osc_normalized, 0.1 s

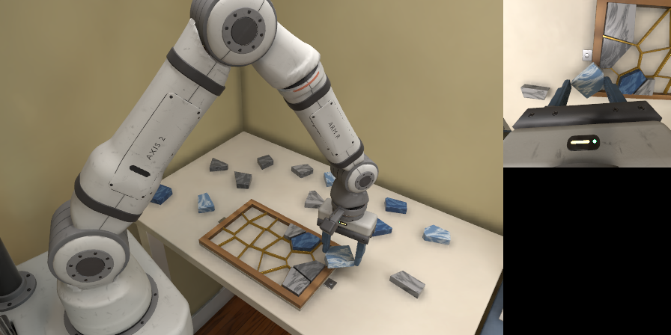R 510 -164 65, 0 0 -100, -31 95 0, 63. Camera -22 -525 729, 51 64 -57, 77 -64 -3

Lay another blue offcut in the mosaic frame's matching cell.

[0.012, 0.059, -0.004, 0.005, -0.001, 0.241, 0.03]
